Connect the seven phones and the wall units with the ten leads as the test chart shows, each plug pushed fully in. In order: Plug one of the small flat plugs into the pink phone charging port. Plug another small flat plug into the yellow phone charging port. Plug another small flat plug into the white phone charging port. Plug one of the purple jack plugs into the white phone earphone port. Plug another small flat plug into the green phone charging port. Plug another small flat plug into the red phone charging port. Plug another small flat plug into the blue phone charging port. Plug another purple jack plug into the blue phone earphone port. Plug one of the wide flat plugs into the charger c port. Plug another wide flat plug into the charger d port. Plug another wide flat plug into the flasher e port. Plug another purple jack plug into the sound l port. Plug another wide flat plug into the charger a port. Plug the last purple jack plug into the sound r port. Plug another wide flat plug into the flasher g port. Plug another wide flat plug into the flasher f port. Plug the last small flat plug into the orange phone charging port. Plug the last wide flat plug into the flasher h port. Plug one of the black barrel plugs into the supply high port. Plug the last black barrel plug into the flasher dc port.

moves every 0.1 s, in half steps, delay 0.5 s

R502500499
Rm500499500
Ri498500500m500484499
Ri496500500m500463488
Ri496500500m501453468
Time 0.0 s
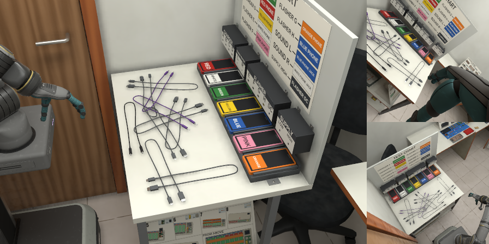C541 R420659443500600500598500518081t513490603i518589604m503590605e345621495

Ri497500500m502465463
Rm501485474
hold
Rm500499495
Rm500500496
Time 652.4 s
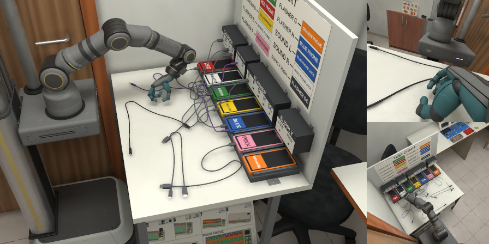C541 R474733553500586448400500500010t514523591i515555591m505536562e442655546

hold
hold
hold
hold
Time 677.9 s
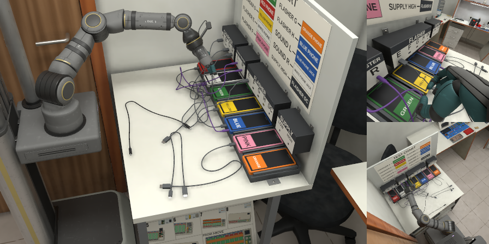C541 R522701557534590526528516406009t515524590i514555592m505536562e418654565

R408562459466474537500
R420572465471480530500
R441576473482486519500
R463568481
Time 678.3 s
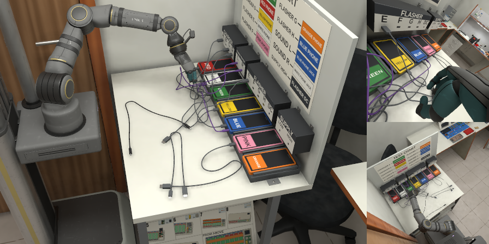C541 R503706550509599513541508409009t515524590i514555592m505536562e409650566

R483546490
hold
hold
hold
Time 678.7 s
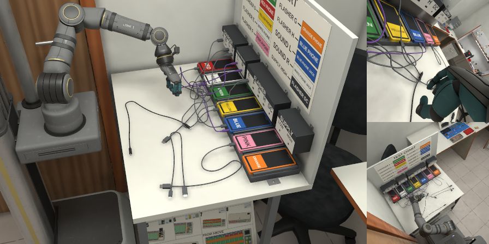C541 R485719542487599492553501415009t515524590i514555592m505536562e400650568

hold
hold
hold
R504500498
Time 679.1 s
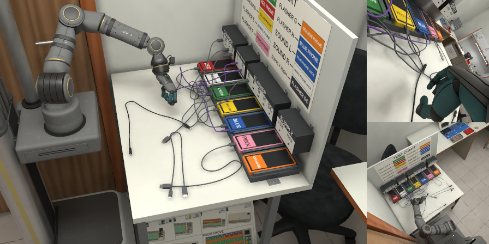C541 R483725541485599491554500416009t515524590i514555592m505536562e400652569

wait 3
Ri502496501
hold
hold
Ri501496501
Ri501496501
Ri501496501
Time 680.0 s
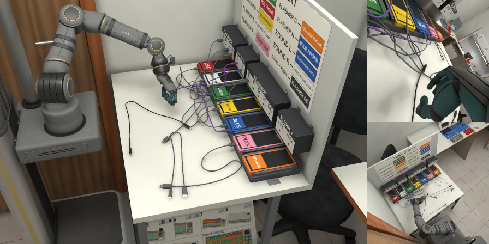C541 R483725541485599491554500416009t515524590i514555592m505536562e400652569

Ri501496500
Ri501496500
Ri500496500
Ri500496500
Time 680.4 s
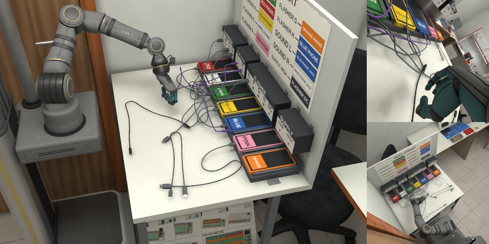C541 R483725541485599491554500416006t515524590i517550594m505536562e400652569

Ri500496500
Ri500496500
Ri499496500
R502502499
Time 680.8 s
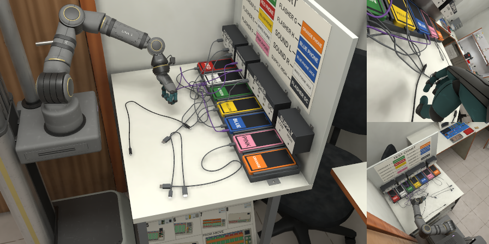C541 R483725541485599491554500416004t515524590i518545594m505536562e400652569

R500512500i500499501
R500522500
R499530498i500501502
R499532498i500501502
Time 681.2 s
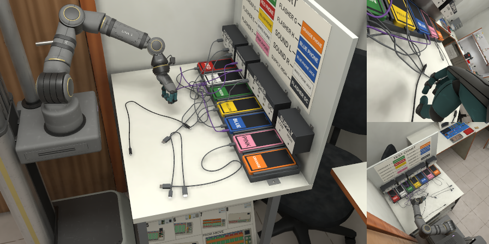C541 R483725541485599491554500416001t515524590i518540594m505536562e400652569

R500532500i500501502
R500532500500500500500i500501502
R500526500i500502502
R499520498i500502502
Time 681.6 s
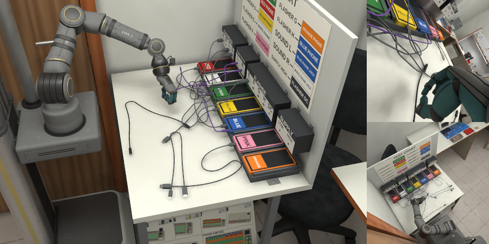C541 R483727541486599491554500416001t515524590i517538595m505536562e400652570

R502512499i500502502
R499508498i500502502
R495504493i500502502
R489502490i500502502
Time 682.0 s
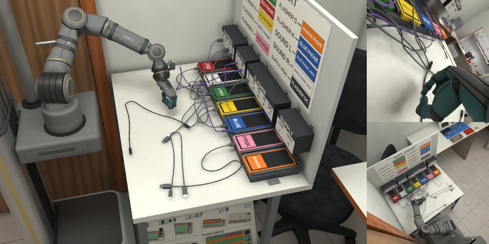C541 R483732541485599491554500416001t515524590i517540598m505536562e401655571

R485500485i500503502
R484500483
R484500483i500503501
R482500484i500502501
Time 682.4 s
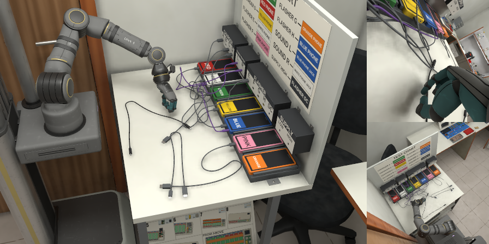C541 R483735541485598491554500416003t515524590i517543600m505536562e402656572

R480500483i500502501
R476498480i500501501
R473498479i500501501
R471500478i500501501
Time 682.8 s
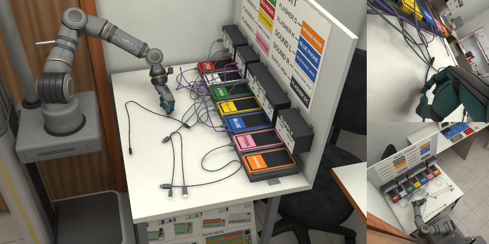C541 R481736539486599491554500416004t515524590i517546603m505536562e401655571

R471500478i500502501
R471500478e476496499
R471500478e476498499
R471502478i501502501e477496497
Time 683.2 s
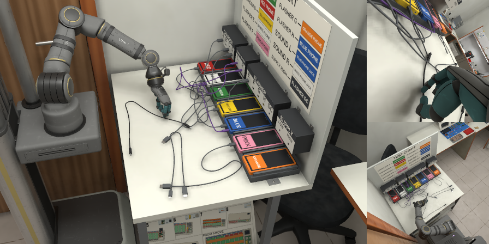C541 R477736537486599491554500416006t515524590i517548604m505536562e398653571

R469502478i501502501e480490493
R472502480
R480502485i500502500
Ri499501499
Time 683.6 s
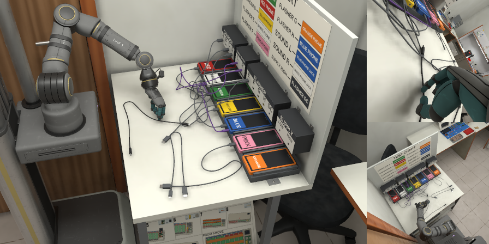C541 R471735533486599491554500416006t515524590i518550605m505536562e393651570

Ri498501499
Ri498500500
hold
Ri500496500
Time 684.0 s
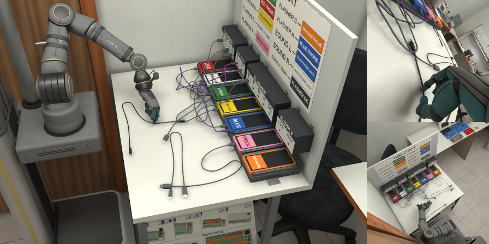C541 R467735530486599491554500416007t515524590i518550606m505536562e390650569

Ri501496500
hold
Ri502499500
Ri502502500
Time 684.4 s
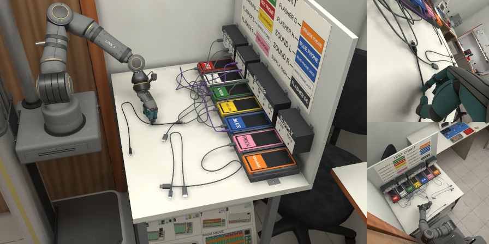C541 R465735529486599491554500416007t515524590i517551605m505536562e389650569

R497500499i502505500
R487500495
R477500492i499507501
R472502490
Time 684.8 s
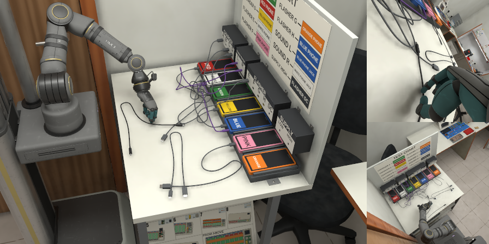C541 R465735529486599491554500416005t515524590i517547605m505536562e389650569

R470502491i498500500
R470502491i498496500
R470502491
R470502491i499496500
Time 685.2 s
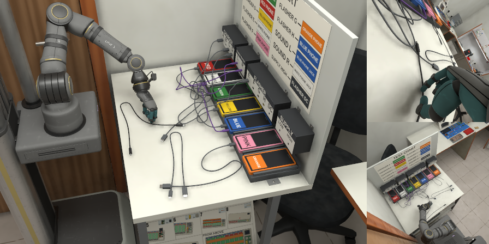C541 R465735529486599491554500416007t515524590i519550605m505536562e389649569

R469502489i501496500
R469502489
R469502489i502500500
R470502491i502503500
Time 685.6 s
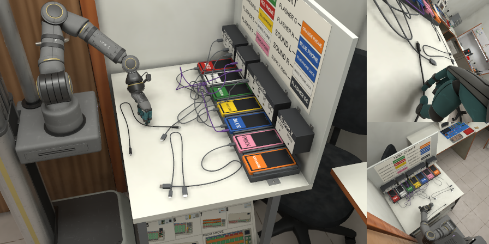C541 R460735527486599491554500416008t515524590i517552605m505536562e384648568

R475502491
Ri500504500
Ri499505500
Ri499505501
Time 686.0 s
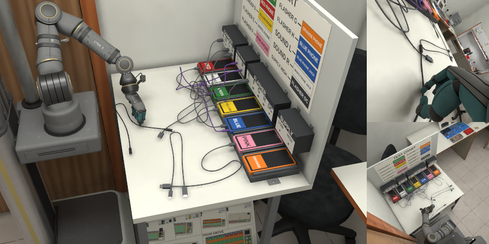C541 R454735526486599491554500416005t515524590i517547605m505536562e380647566

Ri498503501
Ri498498500
Ri499496500
hold
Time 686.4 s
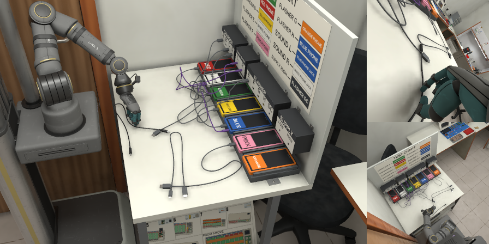C541 R450735525486599491554500416006t515524590i519549605m505536562e376646564

Ri501496500
Ri502498500
Ri502500500
Ri502502500
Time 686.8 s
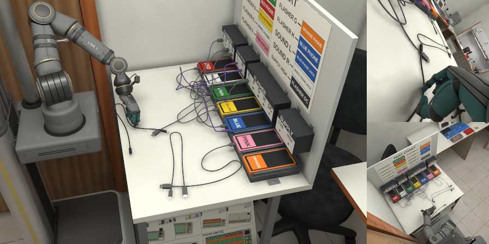C541 R450735525486599491554500416007t515524590i517551605m505536562e376646564

Ri501504500
Ri500505500
Ri499507501
hold
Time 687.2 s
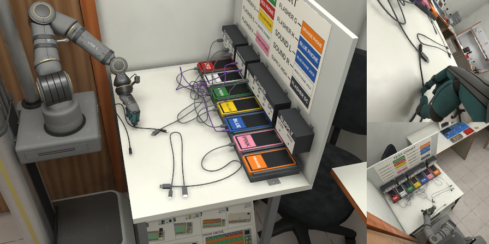C541 R450735525486599491554500416005t515524590i517548605m505536562e376646564

Ri498502501
Ri498498500
Ri499496500
Ri500496500
